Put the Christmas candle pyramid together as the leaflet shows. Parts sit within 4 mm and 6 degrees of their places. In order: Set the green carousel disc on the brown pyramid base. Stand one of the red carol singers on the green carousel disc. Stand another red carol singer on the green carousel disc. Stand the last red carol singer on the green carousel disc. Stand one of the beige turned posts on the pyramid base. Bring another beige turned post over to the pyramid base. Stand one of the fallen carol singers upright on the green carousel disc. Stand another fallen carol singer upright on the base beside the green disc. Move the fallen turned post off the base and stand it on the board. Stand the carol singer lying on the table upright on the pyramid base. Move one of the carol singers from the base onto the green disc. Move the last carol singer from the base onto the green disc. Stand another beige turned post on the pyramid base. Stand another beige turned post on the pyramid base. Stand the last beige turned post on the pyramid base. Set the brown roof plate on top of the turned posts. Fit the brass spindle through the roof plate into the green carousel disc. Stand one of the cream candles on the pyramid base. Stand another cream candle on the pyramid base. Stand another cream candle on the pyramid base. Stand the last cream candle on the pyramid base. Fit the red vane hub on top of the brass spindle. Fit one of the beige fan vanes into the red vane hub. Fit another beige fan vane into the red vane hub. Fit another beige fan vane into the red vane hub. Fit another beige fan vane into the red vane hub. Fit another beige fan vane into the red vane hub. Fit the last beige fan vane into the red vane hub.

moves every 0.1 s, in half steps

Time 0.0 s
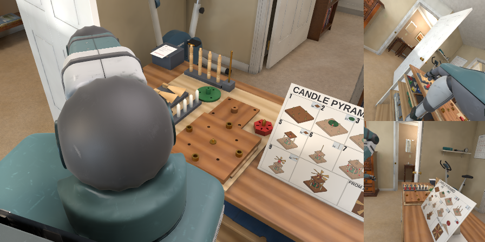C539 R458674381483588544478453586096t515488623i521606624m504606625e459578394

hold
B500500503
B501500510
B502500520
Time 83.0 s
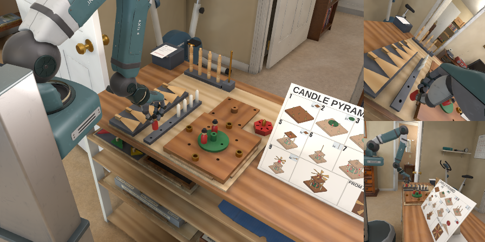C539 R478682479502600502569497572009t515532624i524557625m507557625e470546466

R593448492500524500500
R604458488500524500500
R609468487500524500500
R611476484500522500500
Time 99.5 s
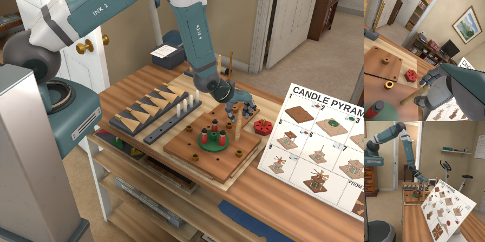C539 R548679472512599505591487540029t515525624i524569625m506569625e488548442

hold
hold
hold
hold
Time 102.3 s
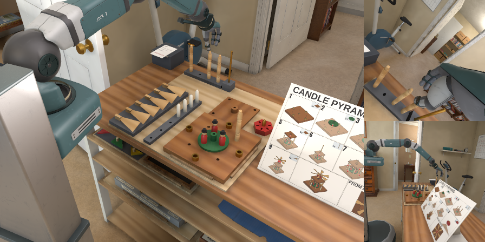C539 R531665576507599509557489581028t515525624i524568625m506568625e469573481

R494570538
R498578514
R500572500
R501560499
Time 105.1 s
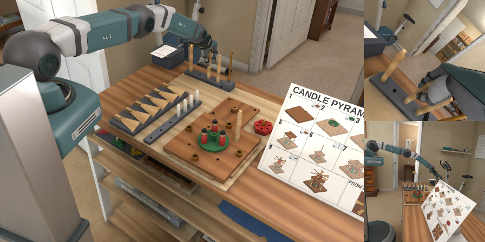C539 R531686579507599510556488582008t516536624i524559625m506559625e468599483

Rt501510497
Rm500495498
R500494500
R500484500
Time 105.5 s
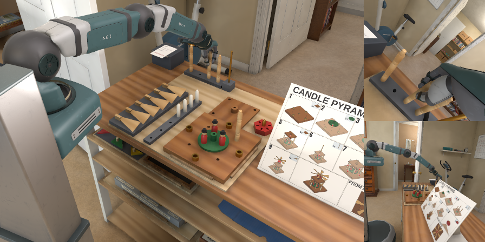C539 R531686579507599510556488582008t516535624i523559625m506558625e468599483

R500470500
R500458500
R500446486500502500500
R499436460500504500500t499510497
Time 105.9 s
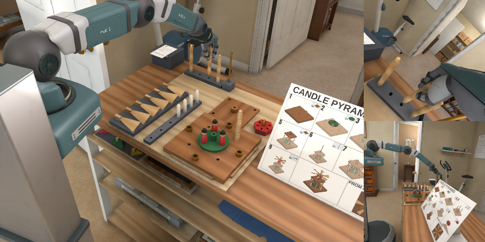C539 R531678578507599510557488581008t516536624i524559625m506558625e469589483

R497436431500506500500
R494446404500508500500t499511497
R492462388499510501500t500512496i499495498m500494497
R494472384499510501500t500514495i499494498m500493497
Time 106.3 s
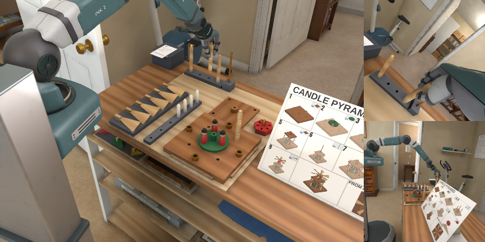C539 R530667560508599510561487578007t516536624i524559625m506558625e469562477

R494478381499510501500
R495480380500512500500
R495482380499512501500
R495484380499514501500
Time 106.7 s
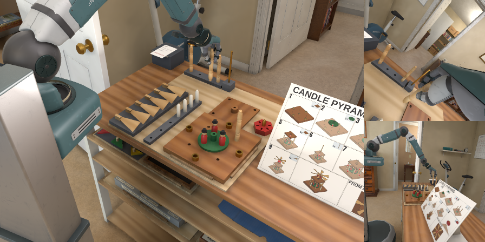C539 R528662537509599510567486573007t516536624i524559625m506558625e469546467

R496486378499514501500
R495488377499516501500
R496490378500516500500
R496494378500516500500
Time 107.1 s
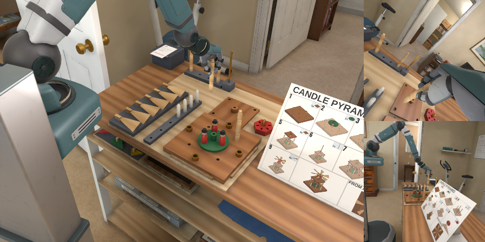C539 R527659512510599509575486565007t516536624i524559625m506558625e469535456

R499498378497518500500
R499502378499520501500
R502506378500522500500
R505510378500522500500
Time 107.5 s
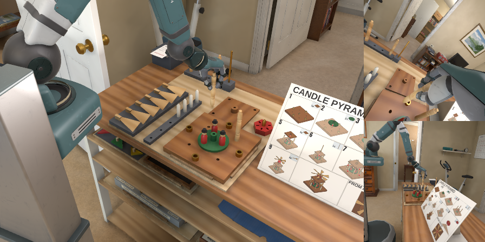C539 R526659487511599508583486554007t516536624i524559625m506558625e470530446

R508516378497524500500
R511522378499524501500
R512532382500526500500
R511546386500526500500
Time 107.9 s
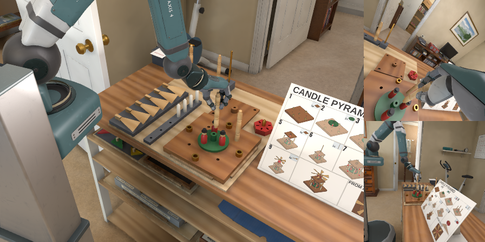C539 R528663464512599506591486538007t516536624i524559625m506558625e476530437

R507560405499522499500
R508568433499514499500
R506562462499508499500
R502542483
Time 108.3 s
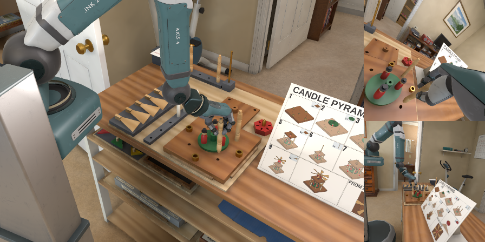C539 R529676449513599504595486528007t516536624i524559625m506558625e486540433

R500522494
R500510497
R501504499
hold
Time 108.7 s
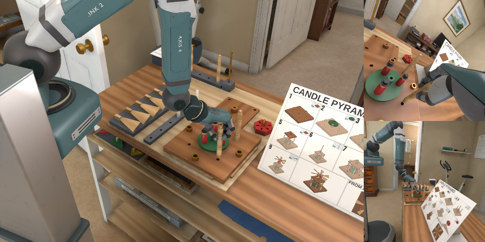C539 R529679448514599504595486527007t516536624i524559625m506558625e489543433

hold
hold
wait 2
R499502501496496504500
R500504503492494506500
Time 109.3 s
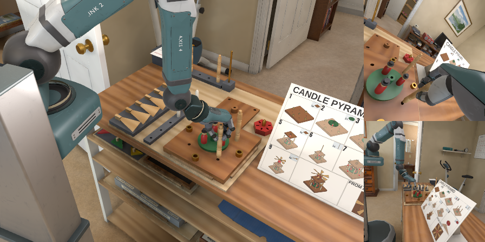C539 R529680449512599502595488529007t516536624i524559625m506558625e488543433

R501506501494494503500
R500508500t499512496m500492496
R500510500
R500512500
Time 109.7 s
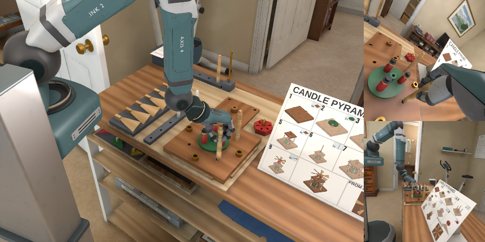C539 R529681449511599501594489531007t516536624i524559625m507558625e489544433

R500516500
R499520499
R500520500
R500514500
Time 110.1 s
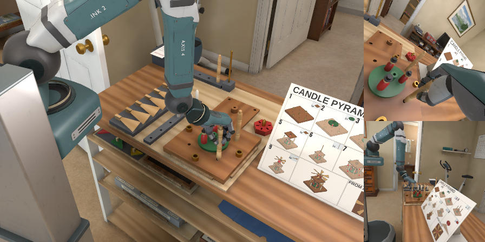C539 R529684449512599501594489531007t513536624i524559625m507556624e490546434

Rt502513496m499494498
hold
Rt504512496i498491497m500499500
hold
hold
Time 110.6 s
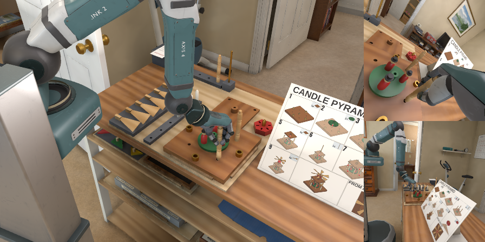C539 R529684449512599501594489531004t513538624i524561625m506554623e491547434

R500512500
R499520499
R499520499
R500510500t502508497i499496499m500498499
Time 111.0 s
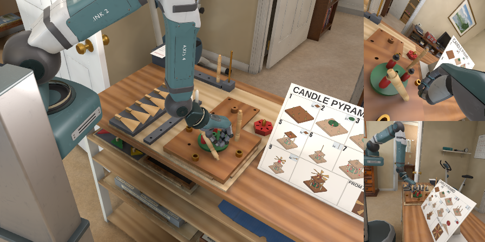C539 R529687449511599501594489531000t515544622i523554623m506553623e492550434

hold
Rt500496503i501501502m500499502
Ri501500502m500498502
Rt500498502i501498501
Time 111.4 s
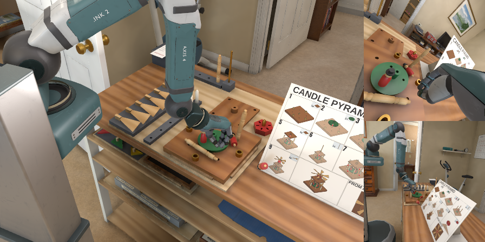C539 R529687449511599501594489531000t515542624i523555625m506553625e492550434

Rt500502501i500495500m500498500
Rt500504499i500497499m500497499
Rt501510496i499495498m499494497
Rt501509497m499495498
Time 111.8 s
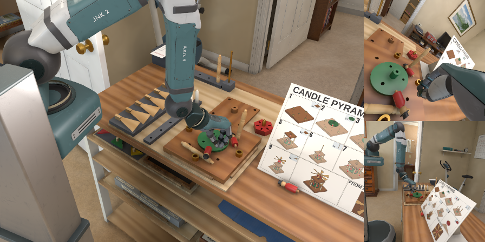C539 R529687449511599501594489531000t516543624i524552625m506551625e492550434

Rt500503499i500499500m500498499
hold
hold
Ri499498499
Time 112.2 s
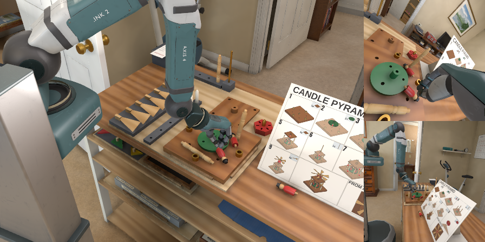C539 R529687449511599501594489531000t516543624i524552626m507551625e492550434

hold
hold
hold
Ri500499500
Rt500499501i501505502m499497498
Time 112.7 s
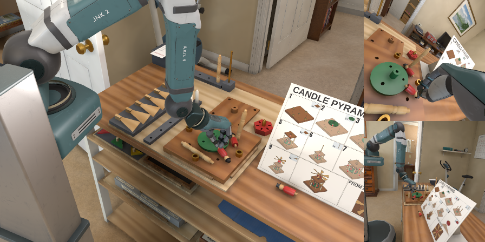C539 R529687449511599501594489531000t516542624i524552625m507551625e492550434

Rt499483503i500521504m498489486
Rt499467503i496540502m498486468
Rt498458500i493544498m500494456
Rt501469499i492532495m501502467
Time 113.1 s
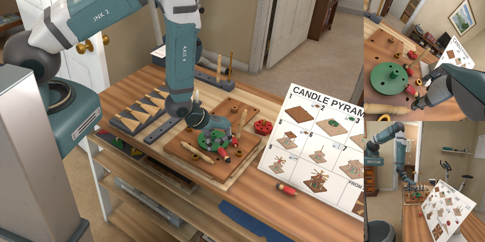C539 R529687449511599501594489531044t514508627i520594627m505538586e492550434

Rt501474495i494517495
Rm501502496
Rm501502497
Rm500502497
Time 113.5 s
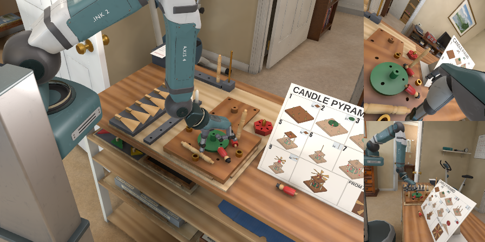C539 R529687449511599501594489531069t515489623i515603625m506543576e492550434

hold
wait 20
R504494504497496500500t500518502i500487501
R510488510493492502500
R517488516490488505500t500516501i500487500
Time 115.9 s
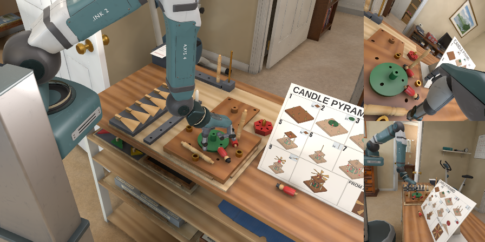C539 R530686449511599499594490534053t515501625i515593626m506544574e491549435

R522496521489484506500t500511500i500490500
R520514519489486506500t500512500i500488500
R513528512493490504500t500514500i500488500
R506530505t500511500i500489500
